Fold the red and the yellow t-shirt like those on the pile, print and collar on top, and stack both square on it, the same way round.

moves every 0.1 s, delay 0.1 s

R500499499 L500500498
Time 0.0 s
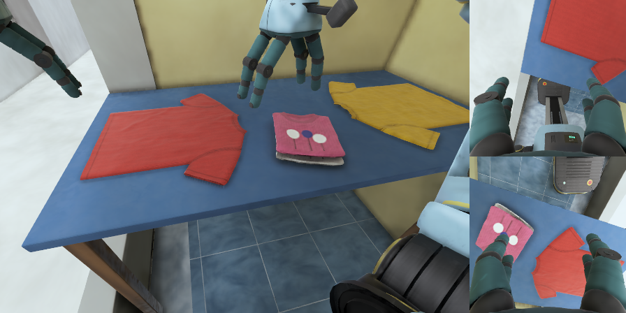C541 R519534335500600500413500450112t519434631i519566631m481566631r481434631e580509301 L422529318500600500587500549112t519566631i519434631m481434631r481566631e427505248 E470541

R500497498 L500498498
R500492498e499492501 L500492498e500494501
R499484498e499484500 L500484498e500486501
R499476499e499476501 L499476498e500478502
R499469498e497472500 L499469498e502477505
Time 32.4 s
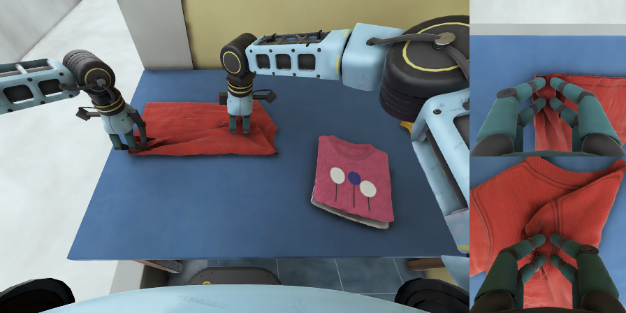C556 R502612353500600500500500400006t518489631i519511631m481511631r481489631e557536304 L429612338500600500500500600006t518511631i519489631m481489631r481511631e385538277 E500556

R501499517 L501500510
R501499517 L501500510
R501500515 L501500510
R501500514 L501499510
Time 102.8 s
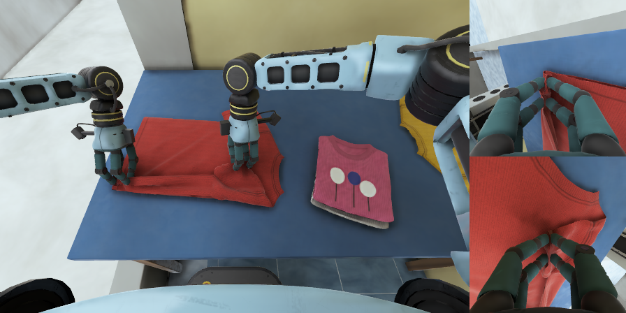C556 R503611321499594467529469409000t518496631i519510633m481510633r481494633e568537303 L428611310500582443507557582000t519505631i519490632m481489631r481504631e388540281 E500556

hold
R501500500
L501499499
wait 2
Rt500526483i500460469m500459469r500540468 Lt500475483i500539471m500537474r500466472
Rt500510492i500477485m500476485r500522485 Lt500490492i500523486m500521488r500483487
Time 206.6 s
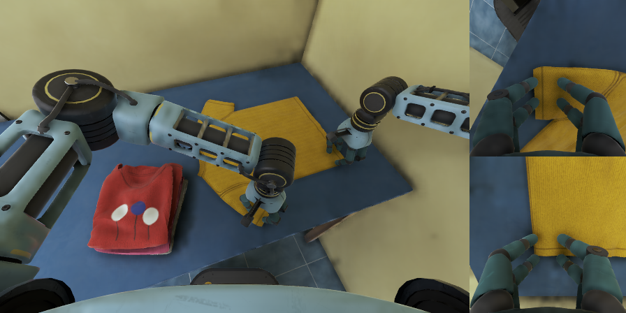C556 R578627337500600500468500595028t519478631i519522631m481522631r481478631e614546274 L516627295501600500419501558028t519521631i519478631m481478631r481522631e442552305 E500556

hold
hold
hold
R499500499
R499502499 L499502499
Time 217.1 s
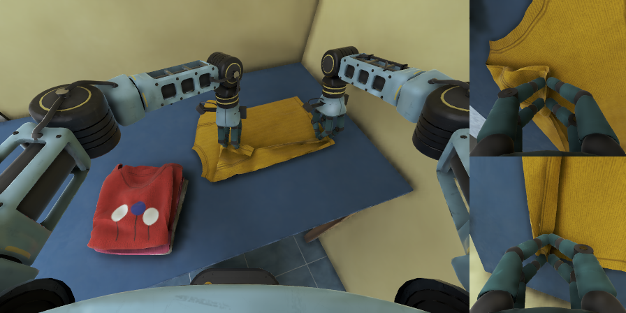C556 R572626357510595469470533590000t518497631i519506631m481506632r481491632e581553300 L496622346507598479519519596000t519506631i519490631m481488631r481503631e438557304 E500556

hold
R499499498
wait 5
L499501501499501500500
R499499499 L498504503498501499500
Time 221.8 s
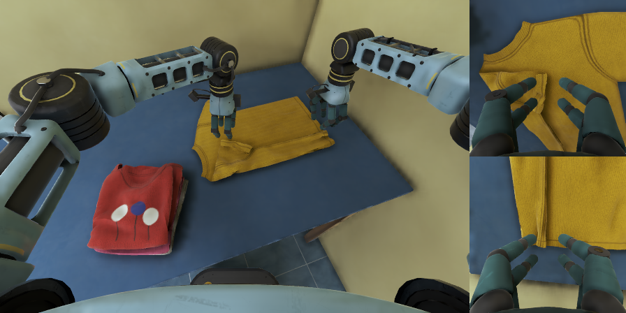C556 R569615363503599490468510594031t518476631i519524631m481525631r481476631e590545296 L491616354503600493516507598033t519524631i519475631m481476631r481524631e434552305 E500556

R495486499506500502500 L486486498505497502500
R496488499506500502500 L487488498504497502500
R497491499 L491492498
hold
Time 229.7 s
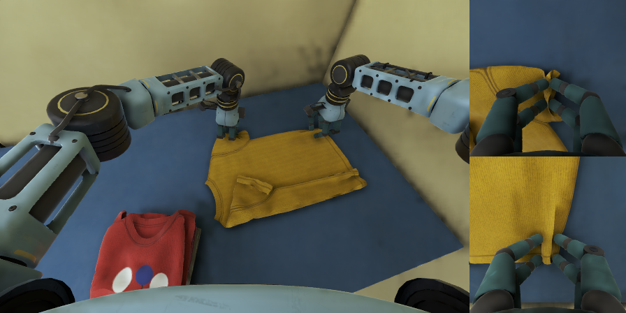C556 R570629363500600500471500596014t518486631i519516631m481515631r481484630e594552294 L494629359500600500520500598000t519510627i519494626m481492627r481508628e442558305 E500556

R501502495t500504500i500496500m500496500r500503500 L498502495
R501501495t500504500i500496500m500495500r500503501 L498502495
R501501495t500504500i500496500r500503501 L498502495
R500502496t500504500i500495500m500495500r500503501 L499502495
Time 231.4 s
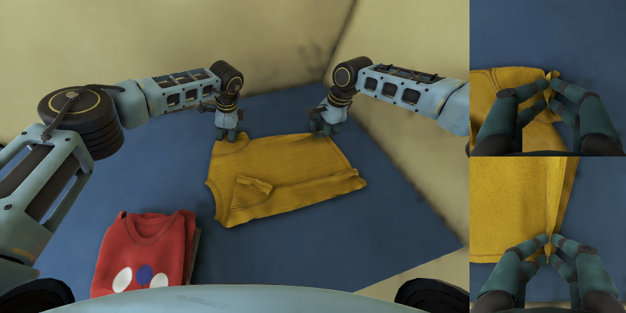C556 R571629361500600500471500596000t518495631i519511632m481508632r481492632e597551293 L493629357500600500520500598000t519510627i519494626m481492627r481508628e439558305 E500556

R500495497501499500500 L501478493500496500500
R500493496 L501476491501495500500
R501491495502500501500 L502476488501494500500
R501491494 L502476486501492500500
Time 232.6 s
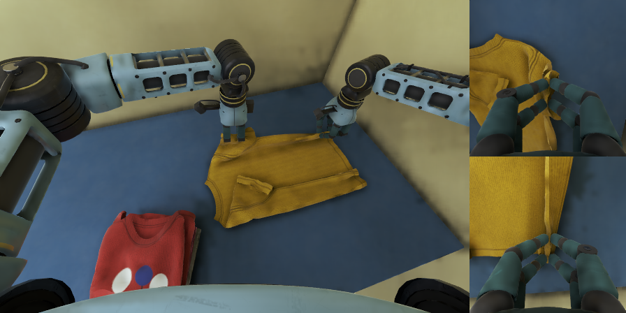C556 R573623356498600507470492595000t518495631i519511632m481508632r481492632e606548284 L498609341499600505489495599000t519510627i519494626m481492628r481508628e430546304 E500556

R504498485507501502500 L511495461505479500500
R503500486507501502500 L510503462505479499500
R503502487506501502500 L510508463505479499500
R503503487506500502500 L509513465505480499500
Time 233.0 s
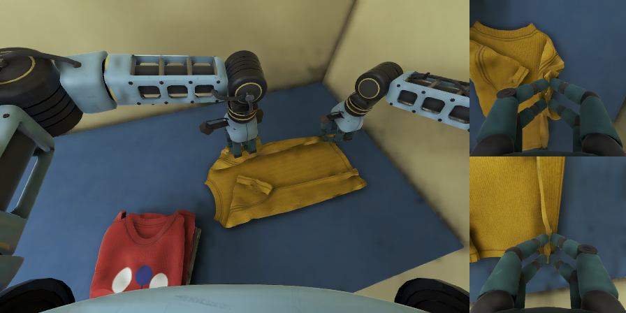C556 R574622352496599516472484595000t518495631i519511632m481508632r481492632e612548278 L502607329497599510466489593000t519510627i519494626m481492627r481508628e429544304 E500556

R503504488506500502500 L509515468505481499500t500479489
R502504489506500502500 L508516472505483499500
R501504491506500502500 L506516476504486499500i500528480m500531478
R501503492505500502500 L504515480504489499500i500529480r500468478
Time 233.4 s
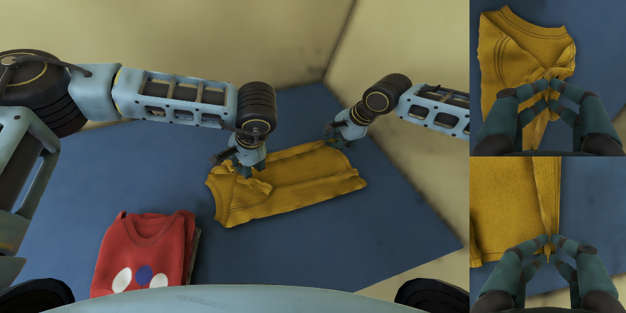C556 R575623348493597522472477593000t518495631i519511632m481508632r481492632e616549272 L505611318495599516446484583000t519509628i519494627m481492627r481508628e432545305 E500556

R501503493505500502500 L504515483503491499500
R500503494504500502500 L503514486503492499500t500479488
R501504494504500501500 L502514488503493499500i500529479r500468477
R500504495504500501500 L502513490503495499500
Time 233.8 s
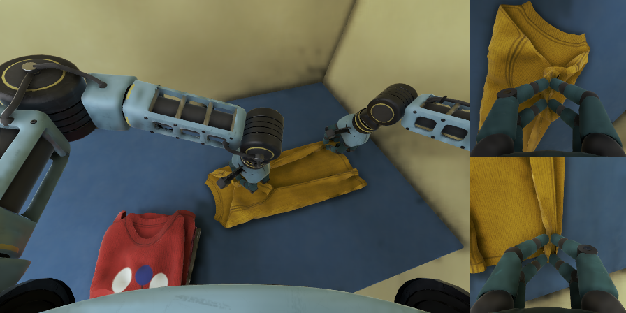C556 R576625346491596528473471592000t518495631i519511632m481508632r481492632e618549268 L506617312494598519437481575000t518509628i519494627m481492628r481508628e435547305 E500556

R501503496 L501512491503496499500m500532477
R500503497503500500500 L501511494502497500500
R500503497502500500500 L500509495502497500500
L500507497
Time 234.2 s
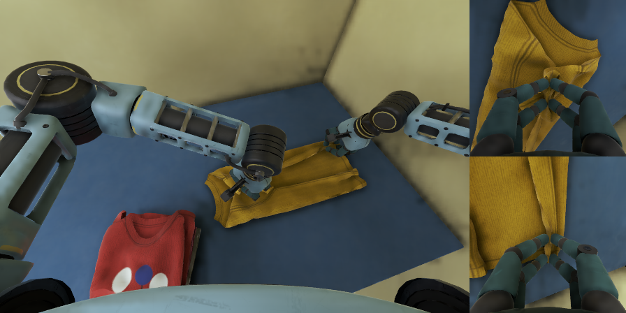C556 R576626345490594531473467591000t518495631i519511632m481508632r481492631e619550265 L507621310494597522432480571000t518509628i519494627m481492628r481508628e437549305 E500556

L499503498
hold
hold
hold
hold
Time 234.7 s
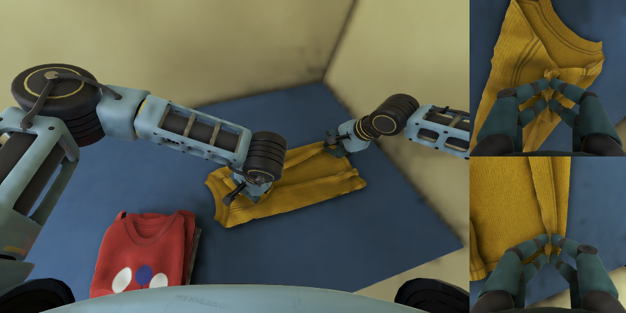C556 R576627345490594533473466590000t518495631i519511632m481508632r481492631e619550265 L507623309493597523431479570000t518509628i519494627m481492628r481508628e437550305 E500556

hold
R499499500
L499500499
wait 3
R500500497 L500501497
R500499496499501500500 L500503495501499500500
R501499493 L501504493
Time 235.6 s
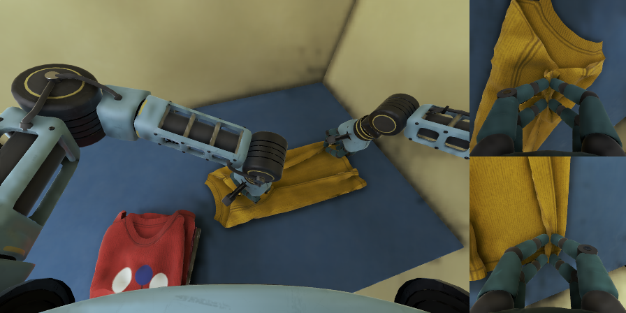C556 R576627345490594533473466590000t518495631i519511632m481508632r481492631e619550265 L507623309493597523431479570000t518509628i519494627m481492628r481508628e438550305 E500556

R501499492498501499500 L501505492502499500500
R501499492 L501505492502499500500
R500499493498500499500 L501505493
L500503495501499499500
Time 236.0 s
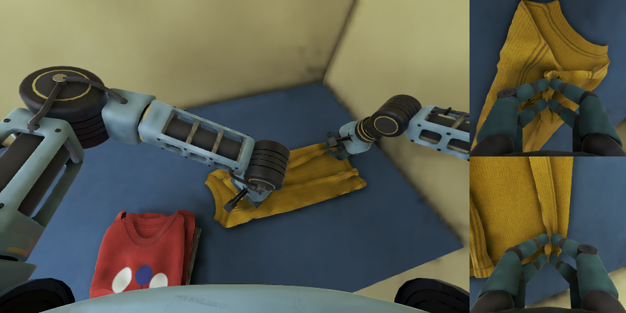C556 R577627343491595531474468591000t518495631i519511632m481508632r481492631e620550264 L508625307493597525431477568000t518509628i519494627m481492628r481508628e439551305 E500556

hold
hold
L499500499500500500500
hold
hold
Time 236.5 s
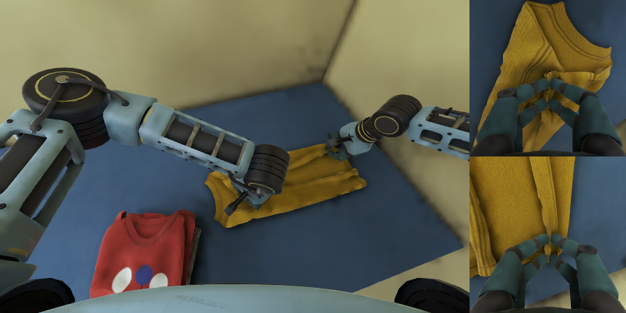C556 R577627342492595530474469591000t518495631i519511632m481508632r481492631e620550263 L508625306493597525430477568000t518509628i519494627m481492628r481508628e439551305 E500556

Rr500539468
Rt500521486i500465476m500465475r500532477 Lt500484492i500523486m500525484r500475484
R500499499t500502495i500487491m500488491r500510492 L499499498t500499499i500504498m500506497r500494496
Rt500485500i500508499m500511498r500488499 Lt500512503i500486504m500488503r500512503e502497500
R500499498t500482501i500514500m500516499r500483500 L500499498t500515503i500481504m500483503r500516503
R500498498t500481501i500518501m500519500r500481501 L500499498499500500500t500515503i500480504m500481503r500518503
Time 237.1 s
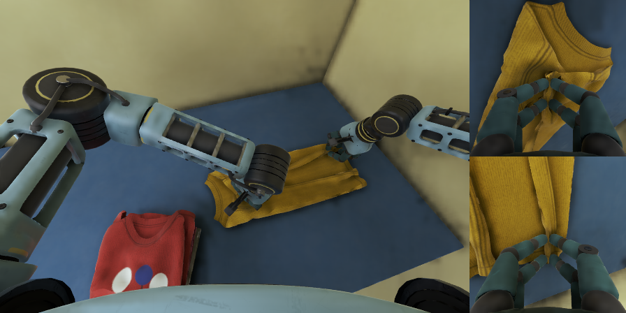C556 R577627342492595530474469591002t518491630i519509629m481509630r481491630e620550263 L508625306493597525430477568003t518512629i519493627m481491628r481510628e440551305 E500556

R500498497499500500500t500491500i500511501m500511500r500489501 L500498498t500507501i500489502m500490502r500510502
R500497497t500498500i500504500m500504500r500497500 L500497497t500501500i500496500m500497500r500503500
R500497497498500499500i500499500m500499500r500501500 L500497497499500500500
R500495496498499499500t500505499i500492499m500492499r500508499 L500496496498501500500i500501500m500501500
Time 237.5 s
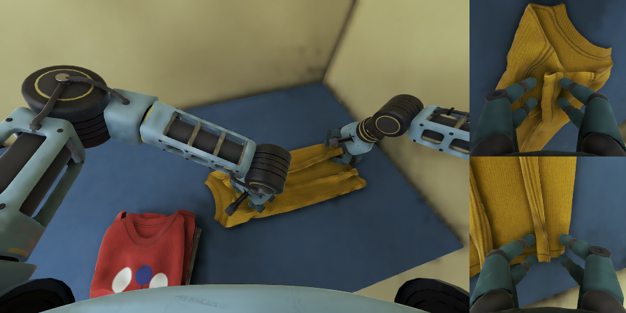C556 R577626341491595529474470592034t518474631i519525631m481525631r481475631e620550263 L508625306493597524430478568034t518525631i519475631m481475631r481525631e440550305 E500556

R500492495496498498500t500508497i500486496m500486496r500514496 L500492496496503500500
R500488494494497497500t500509498i500485496m500485496r500515496 L500488495494505499500
R499484494491496496500t500497501i500506501m500505501r500495501e496491509 L499483495493507499500e495499500
R499481494490495496500e496493509 L499481495492509499500e491493500
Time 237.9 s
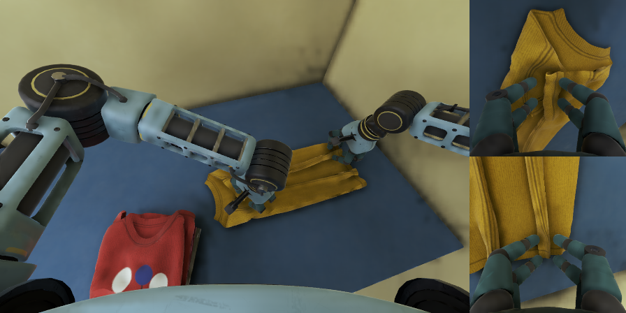C556 R578624340493597525472474592015t518482629i519513628m481514628r481486628e620550263 L509623305494598521432481571032t518524631i519476631m481476631r481524631e439550305 E500556

R499481496490493496500m500511503r500489503e494491512 L498480497492511500500
R498481497491491496500e494491511 L499481499493513500500
R497482499493489496500 L499481501493515500500
R496482499493488496500 L498482503493516500500
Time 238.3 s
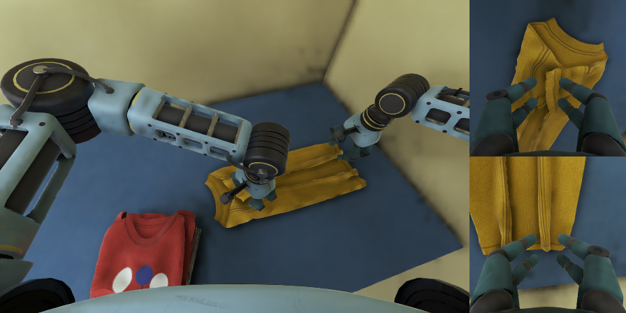C556 R578619338496599514464485592031t518476631i519523631m481523631r481477631e619547266 L509617303496599513441487580032t518524631i519476631m481476631r481524631e436547305 E500556

R496483499494487497500 L496482504494518499500
R495483499494486497500 L496483505494518499500
R495484498495485497500 L496484506495518499500
R495485498496485498500 L497485506496518500500
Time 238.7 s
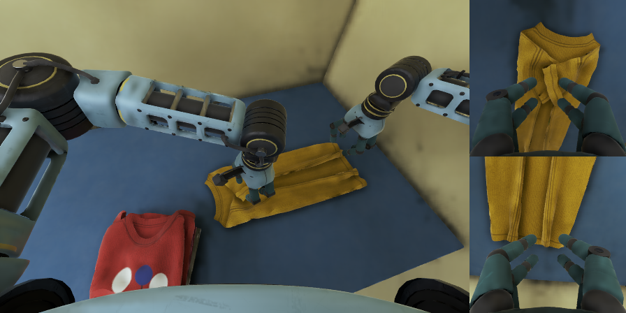C556 R577613338498600506451494587032t518476631i519524631m481524631r481476631e617544270 L508611304498600506458494590032t518524631i519476631m481476631r481524631e433546305 E500556

R495487498496486498500 L497486506496517500500
R496489499497488499500 L497488506497515499500
R497492499498492499500 L497492504498510499500
hold
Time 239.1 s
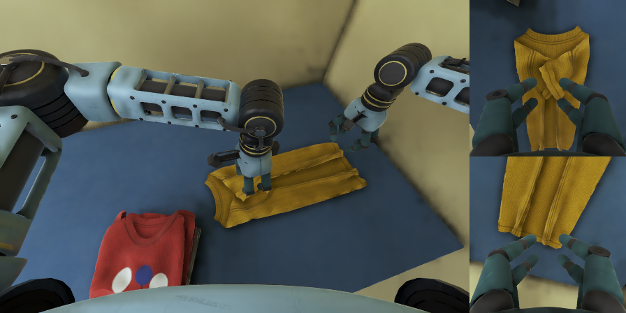C556 R575609338499600501437499578032t518476631i519524631m481524631r481476631e615543272 L507606307499600501476499597032t518524631i519476631m481476631r481524631e431544305 E500556

hold
hold
L500499499
hold
R499499498500499500500 L501499501500502500500
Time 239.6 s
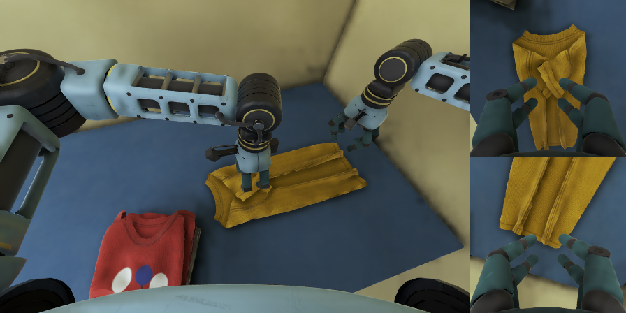C556 R575608338500600500434499575032t518476631i519524631m481524631r481476631e615543272 L507605307500600500481500598032t518524631i519476631m481476631r481524631e431544305 E500556

R498499496500496500500 L503500504500506500500
R498499494500493500500 L506500508500510500500
R498499492500490500500 L508500511500512500500
R498499490500489500500 L509499513500515500500
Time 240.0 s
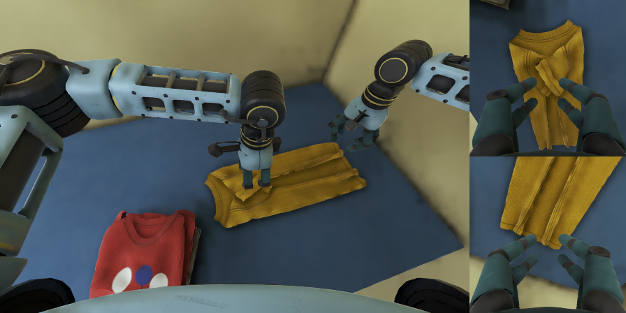C556 R575607337500600500431499572032t518476631i519524631m481524631r481476631e615543272 L509605309500600500488500599032t518524631i519476631m481476631r481524631e432544305 E500556

R497499489500487500500 L511499515500517500500
R497499489500486499500 L512499517501519500500
R497499488500485499500 L513500518501520499500
R497499487500484500500 L514500519501521499500
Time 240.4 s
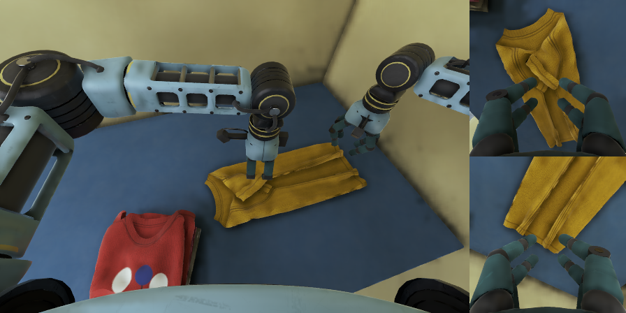C556 R574607333500600500421500561032t518476631i519524631m481524631r481476631e617543270 L513605315499600500507500600032t518524631i519476631m481476631r481524631e436545305 E500556

R496499487500483500500 L515499520500522499500
R496500487500483500500 L515499520501522500500
R497500487499483500500 L515499520501523500500
R497499486499483500500 L515500520501523500500
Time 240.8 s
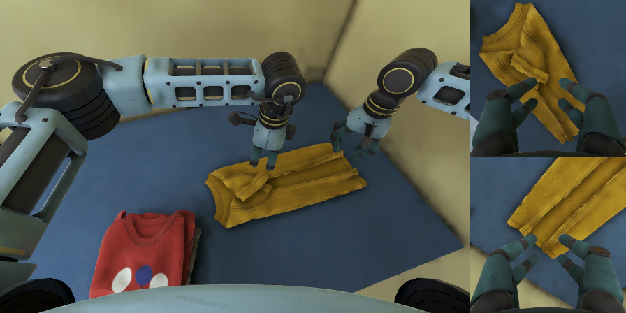C556 R574607329500600501410500545032t518476631i519524631m481524631r481476631e618544268 L518605321500600500532500595032t518524631i519476631m481476631r481524631e442546305 E500556

R497499486500483500500 L515499520500522499500
R497499487500484500500 L515499520500521499500
R497499488500485500500 L514499518501520499500
R497499489500486500500e502498495 L513500517501519499500
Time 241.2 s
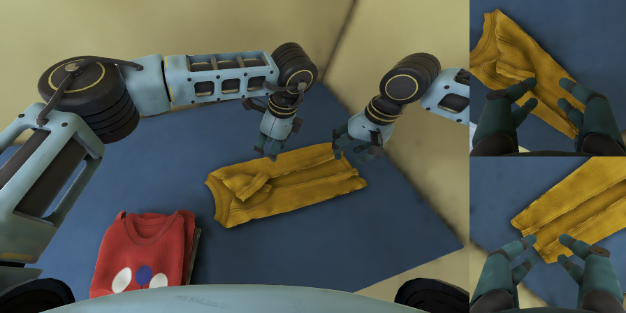C556 R573607325500600500404500527032t518476631i519524631m481524631r481476631e619545265 L523605329500600499555501584032t518524631i519476631m481476631r481524631e450546304 E500556

R497499489500487500500 L511500515501518500500
R497499490500488499500 L510499514501516500500
R497499491500490499500 L509499512501514500500
R498499494500492500500 L506499508501510499500
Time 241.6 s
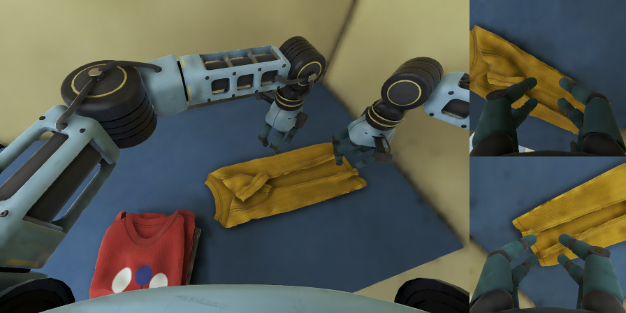C556 R572607322500600500401500512032t518476631i519524631m481524631r481476631e620544263 L527605334499600500571501571032t518524631i519476631m481476631r481524631e457547303 E500556

L503499504
hold
hold
hold
L498499499500500500500
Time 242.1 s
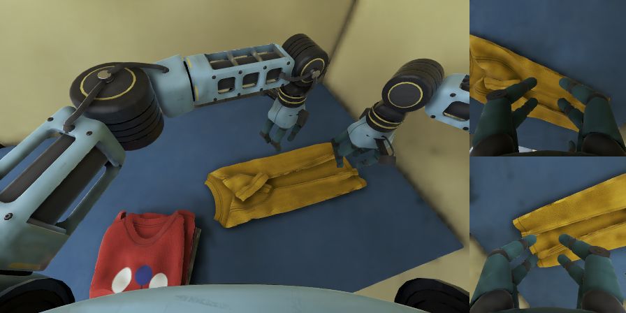C556 R572607321500600500400500506032t518476631i519524631m481524631r481476631e620544262 L529605336500600500575500566032t518524631i519476631m481476631r481524631e459547302 E500556

R498499499 L498499500 B500500499
R496499500 L496500500 B500499498
R494499501500499499500 L494500500500499500500 B500499496
R493500502 L492500500 B500499494
R491500504500498500500 L490499501500498500500 B500498492
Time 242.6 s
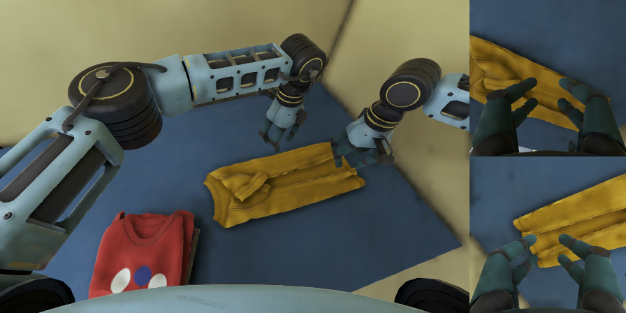C556 R571607322500600500400500506032t518476631i519524631m481524631r481476631e620544263 L528605336500600500575500566032t518524631i519476631m481476631r481524631e458547302 E500556

R489499505500498500500 L487499501500498500500 B500497491
R487499506500497500500 L486499502500497500500 B500497490
R485499506500497500500 L484499502500497500500 B499497488
R482499507500497500500 L481499502500497500500 B499497487
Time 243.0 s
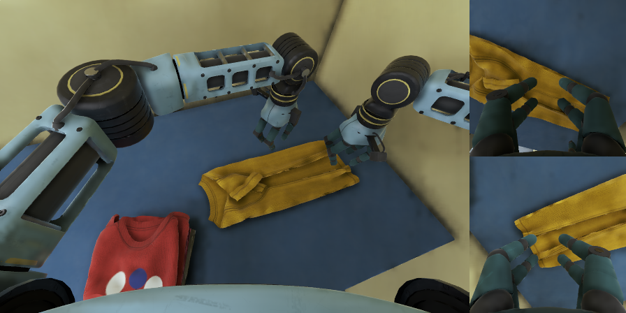C556 R567607324500600500400500503032t518476631i519524631m481524631r481476631e618544267 L524605337500600500573500568032t518524631i519476631m481476631r481524631e455547303 E500556

R481499507500497500500 L479499501500496500500 B500497486
R479499508500496500500 L477500502500496500500 B500496484
R478500509500495500500 L475500503500495500500 B500496482
R476500509500495500500 L474500502500495500500 B499495481
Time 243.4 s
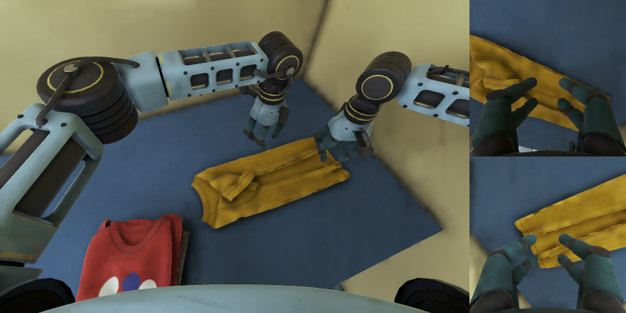C556 R562607326501600499400501499032t518476631i519524631m481524631r481476631e615543273 L517605338500600500570500571032t518524631i519476631m481476631r481524631e448547304 E500556

R474499509501495500500e484493521 L473499501500495500500 B499495481
R472499510501495500500e482493522 L471499501500495500500 B499495480
R471499510501495500500 L469499501500495500500 B500495478
R470499510500494500500 L468500501500495500500 B500494477
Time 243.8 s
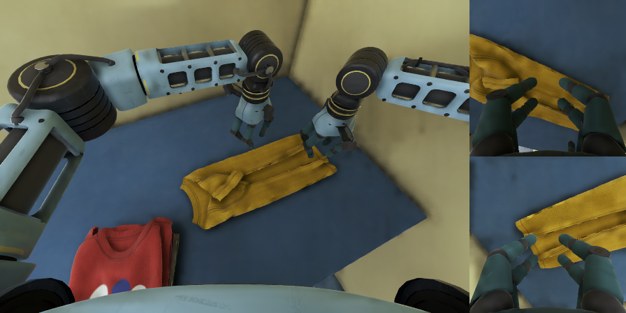C556 R553607330501600500400501494032t518476631i519524631m481524631r481476631e609541280 L509605339500600501566499575032t518524631i519476631m481476631r481524631e439546305 E500556

R469499510500494501500 L467500501499494501500 B500494477
R469499509500494501500 L467500500499494501500 B499494477
R467499509500494500500 L466499499500494500500 B499494476
R466499508501494500500 L465499498500494500500 B499494475
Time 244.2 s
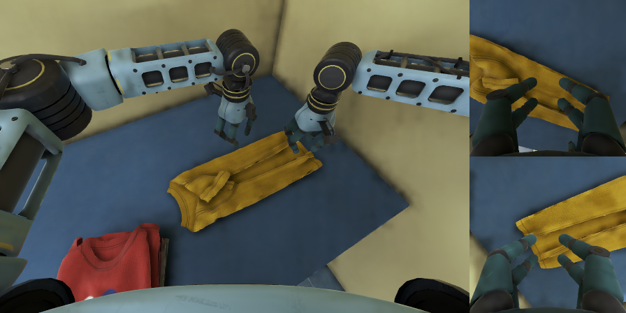C556 R543607333500600499401500487032t518476631i519524631m481524631r481476631e603540287 L498605339500600500561500579032t518524631i519476631m481476631r481524631e430546304 E500556

R465499508501494500500 L464499498500494500500 B500494475
R465500508501494500500 L464500498499494500500 B500494475
R465500508500493500500 L465500497499494500500 B499494475
R465499506500493501500e471499517 L465500496500493500500 B499494475
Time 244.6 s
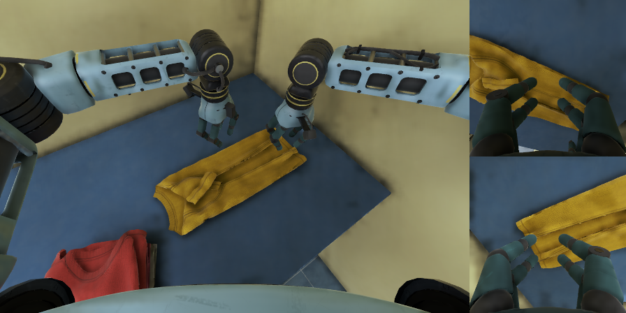C556 R532607337501600500402501480032t518476631i519524631m481524631r481476631e594540294 L487605339500600500555499583032t518524631i519476631m481476631r481524631e419546302 E500556

R465499504500493501500e471497515 L465499495500493501500 B499494476
R466499504501494501500e471499514 L465499495500494501500 B500494476
R467500505501494500500 L466500495500494501500 B499494476
R467500504500494500500 L467500494500494500500 B499494476
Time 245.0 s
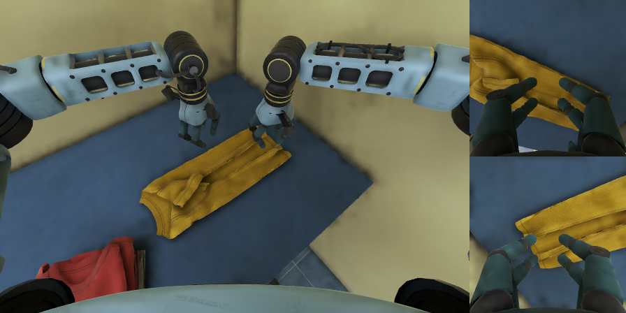C556 R521607339500600500404500472032t518476631i519524631m481524631r481476631e585540299 L475605338500600501549500587032t518524631i519476631m481476631r481524631e410546298 E500556

R468500503500494500500 L469499493500494500500 B499494477
R468499501500494500500 L470499493500494500500 B500494478
R470499502501495501500 L470499493499494500500 B500495479
R471499502501495501500 L471500493499495500500 B500495479
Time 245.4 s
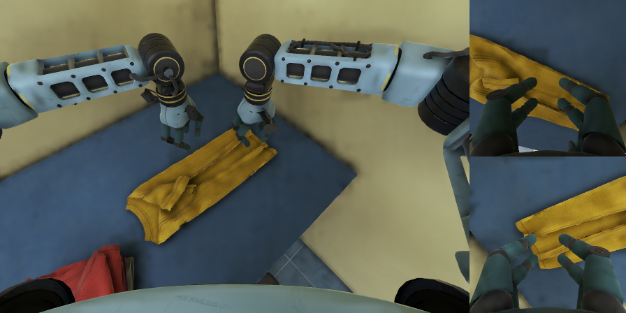C556 R510607340501600499406501466032t518476631i519524631m481524631r481476631e575541302 L465605336500600501542499591032t518524631i519476631m481476631r481524631e401546293 E500556

R472499501501495501500 L473499493499495500500 B499495480
R474499500500495500500 L475499493500495501500 B499495481
R476499499500495500500e476499503 L477499492500495501500 B500496483
R478499499500496500500 L478499493500496501500 B500496484
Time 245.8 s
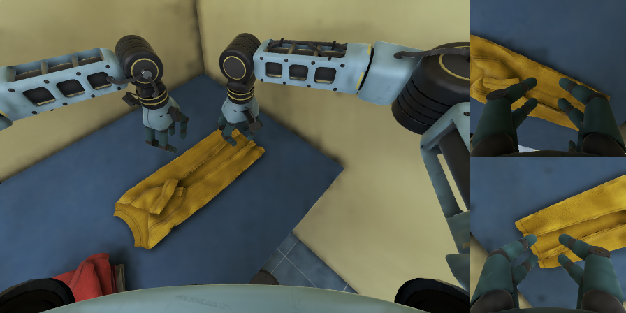C556 R501607341500600500408500460032t518476631i519524631m481524631r481476631e567542304 L456605334500600500537500593032t518524631i519476631m481476631r481524631e394546288 E500556

R479500500501496500500 L480500494500496500500 B500496486
R482500499501497500500 L482500494500497500500 B499497487
R484500498501497501500 L485499493500497500500 B500497488
R485499498500497501500 L486499494500497500500 B500497489
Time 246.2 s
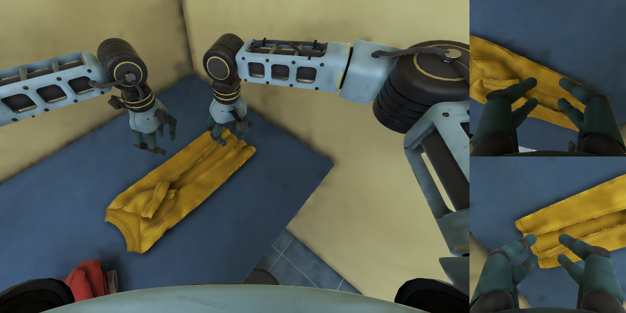C556 R494607341501600500410501456032t518476631i519524631m481524631r481476631e560542305 L449605332500600500533500594032t518524631i519476631m481476631r481524631e390547283 E500556

R488499499 L489499495 B500498491
R490500499500498500500 L491500496500498500500 B499499493
R492499498 L493499496 B500499495
R494499498 L495499496 B500499496
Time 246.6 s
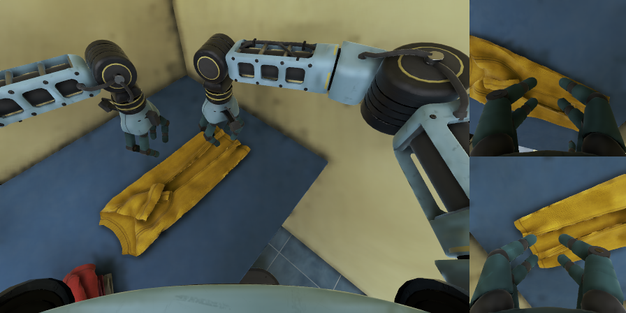C556 R490607341500600500411500454032t518476631i519524631m481524631r481476631e557543305 L445605331500600500530500595032t518524631i519476631m481476631r481524631e387547281 E500556

L497499498
R500500500
hold
R500500498500499500500
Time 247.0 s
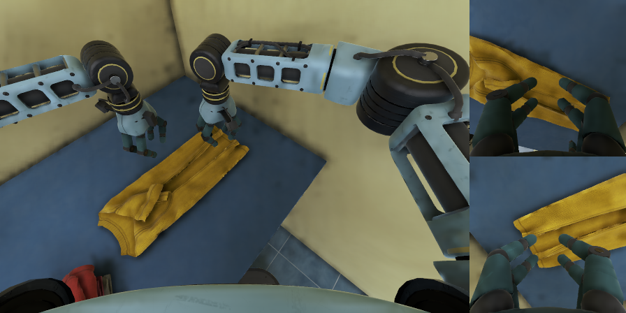C556 R488607341500600500411500454032t518476631i519524631m481524631r481476631e555543305 L444605331500600500530500595032t518524631i519476631m481476631r481524631e386547280 E500556

hold
hold
R501499499
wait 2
R504500499500498500500 L508499506500503500500
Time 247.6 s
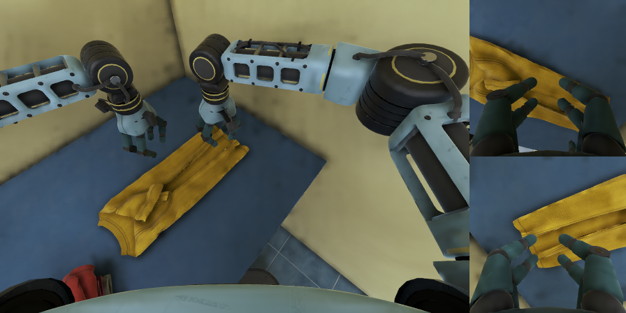C556 R488607341500600500412500453032t518476631i519524631m481524631r481476631e555543305 L444605331500600500530500595032t518524631i519476631m481476631r481524631e386547280 E500556

R508500500500495500500 L515500513500505500500
R512501501500492500500 L522501520500508500500
R514501502500491500500 L526502524500509500500
R515502502500490500500 L528503527501511500500
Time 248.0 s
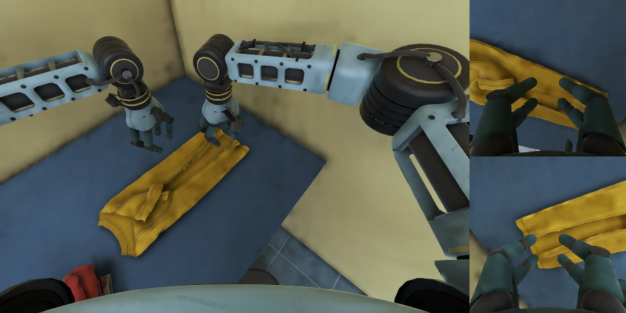C556 R491608341501600500415500448032t518476631i519524631m481524631r481476631e557543305 L448605335500600500536500593032t518524631i519476631m481476631r481524631e390547284 E500556

R515503501500489500500 L530504528501512500500
R516505501500489501500 L531505529501512500500
R516506501500489501500 L532507530501512500500
R515507502500490500500 L532509529501511500500
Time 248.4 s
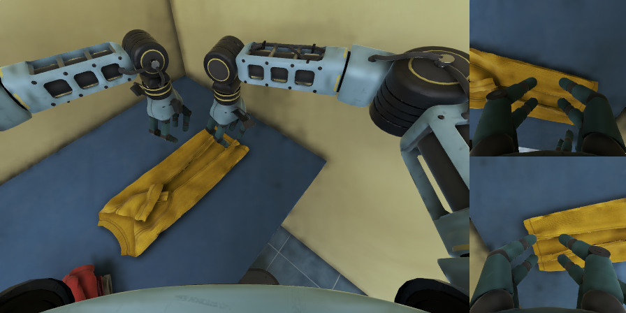C556 R495609342500600500422500438032t518476631i519524631m481524631r481476631e561544305 L458607345500600499548500588032t518524631i519476631m481476631r481524631e400548292 E500556

R514508502500491500500 L531510528501511500500
R512509502500492500500 L529511525501510500500
R510510502500493500500 L527512523501509500500
R508511501500495500500 L524513520501507500500
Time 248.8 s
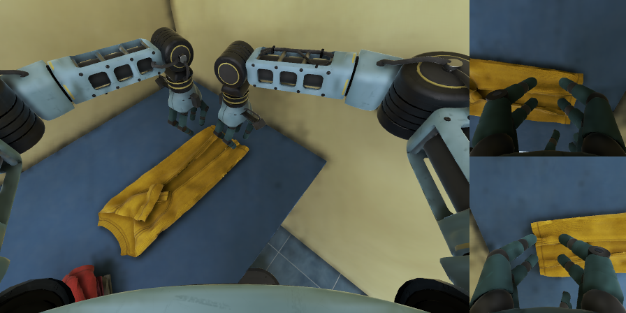C556 R499612343500600500429500430032t518476631i519524631m481524631r481476631e565545304 L467610354500600499558501581032t518524631i519476631m481476631r481524631e412550299 E500556

R507513501500496500500 L522515517501506500500
R505514501 L519516515501505500500
R505515501501498500500 L516517513501505500500
R504516500501498500500 L514518510
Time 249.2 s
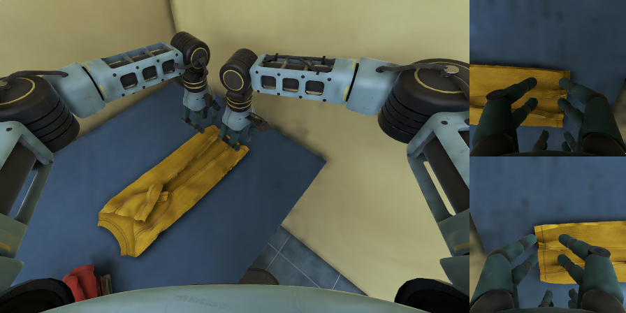C556 R501616344500600499432500427032t518476631i519524631m481524631r481476631e566547304 L475616360500600499564501577032t518524631i519476631m481476631r481524631e423552303 E500556

R503516500e497505501 L512518507501503500500
R502515500500499500500 L510516505
R501512500 L507514504501502500500
R500508499 L504509502
